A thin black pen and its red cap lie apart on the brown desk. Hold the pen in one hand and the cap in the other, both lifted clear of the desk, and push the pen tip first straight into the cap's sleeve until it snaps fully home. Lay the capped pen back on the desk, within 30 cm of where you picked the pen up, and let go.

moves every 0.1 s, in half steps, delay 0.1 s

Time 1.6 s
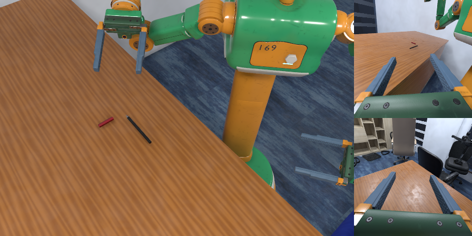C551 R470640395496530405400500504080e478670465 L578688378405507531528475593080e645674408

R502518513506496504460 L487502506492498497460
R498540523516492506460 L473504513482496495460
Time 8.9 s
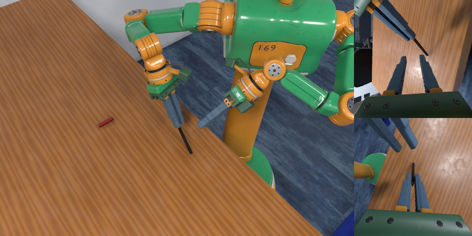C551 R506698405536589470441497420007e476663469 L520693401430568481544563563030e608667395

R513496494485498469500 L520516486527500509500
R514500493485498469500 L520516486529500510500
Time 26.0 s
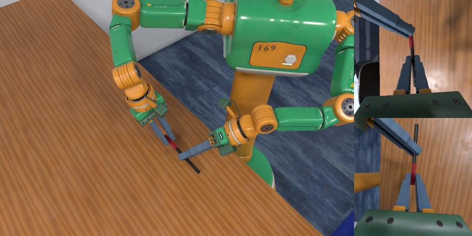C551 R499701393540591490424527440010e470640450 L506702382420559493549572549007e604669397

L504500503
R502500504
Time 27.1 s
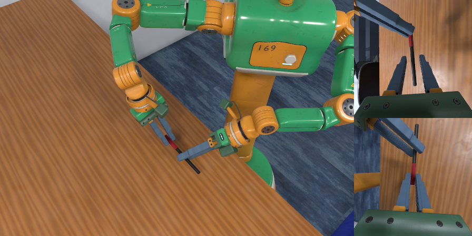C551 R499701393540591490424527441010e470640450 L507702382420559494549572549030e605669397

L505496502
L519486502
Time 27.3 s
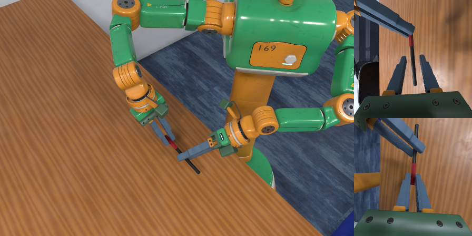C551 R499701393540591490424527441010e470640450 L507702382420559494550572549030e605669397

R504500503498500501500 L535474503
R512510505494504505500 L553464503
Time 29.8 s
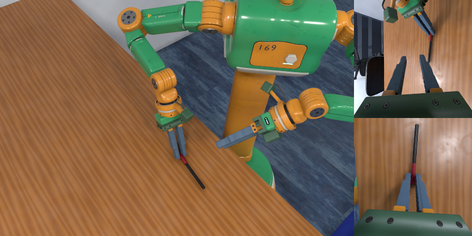C551 R507722395521591463414499448010e472658462 L530686382420560493550572549030e627663394

hold
hold
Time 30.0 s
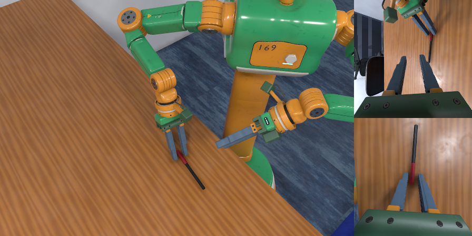C551 R506722395521591463414499449029e472658462 L530686381420560494550572549030e627663394

R505490506
R504464509 L503500501
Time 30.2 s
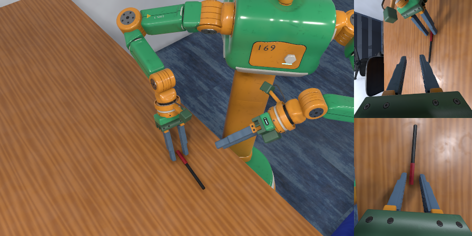C551 R506722395521590463414499449030e472658462 L530686381420560494550572549030e627663394

R499434512
R492418520
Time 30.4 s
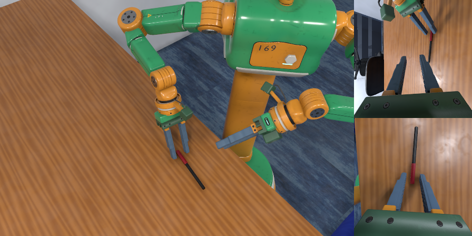C551 R507720395521591463414499449030e472659463 L530686381420560494550572549030e627663394

R488418526 L501498502
R488430526
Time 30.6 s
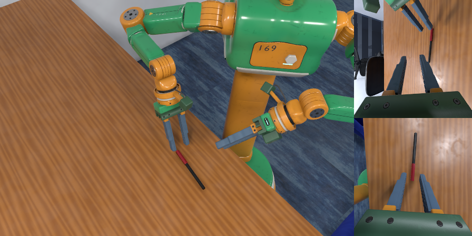C551 R506710397521591463414499449030e474660466 L530686381420560494550572549030e627663394

R494452519
R498478510
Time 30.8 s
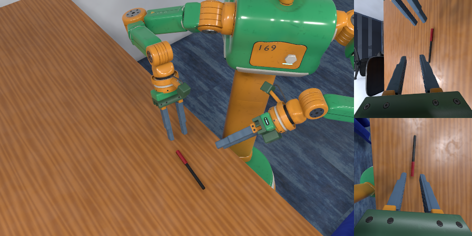C551 R505703399521590463414499449030e475662468 L530686381420560494550572549030e627663394

hold
hold
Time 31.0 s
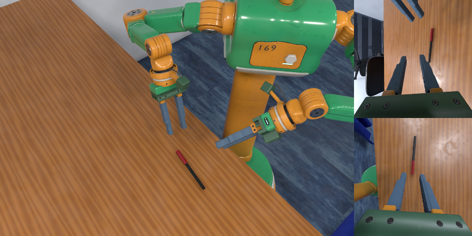C551 R504699401521590463414499449030e475662468 L530686381420560494550572549030e627663394

hold
hold
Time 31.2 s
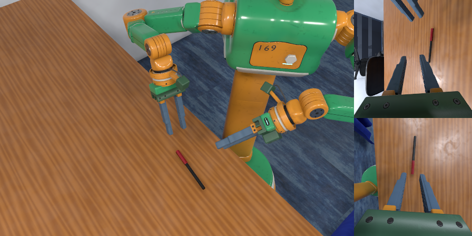C551 R504699401521591463414499449030e475662468 L530686381420560494550572549030e627663394

hold
hold
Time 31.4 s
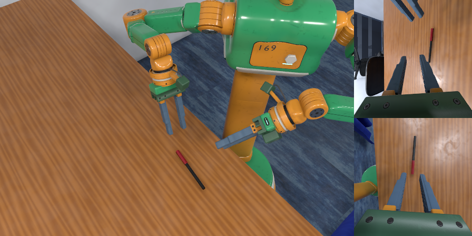C551 R504699401521591463414500449030e475662468 L530686381420560494550572549030e627663394

hold
hold
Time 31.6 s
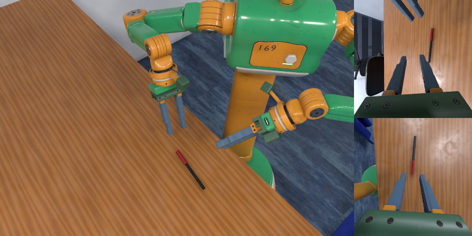C551 R504699401521591463414500449030e475662468 L530686381420560494550572549030e627663394

hold
hold
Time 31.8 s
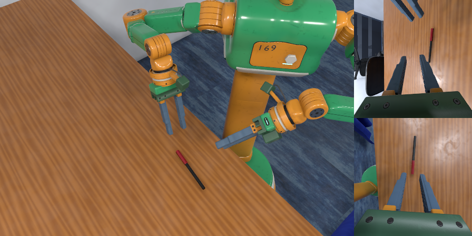C551 R504699401521591463414500448030e475662468 L530686381420560494550572549030e627663394

done
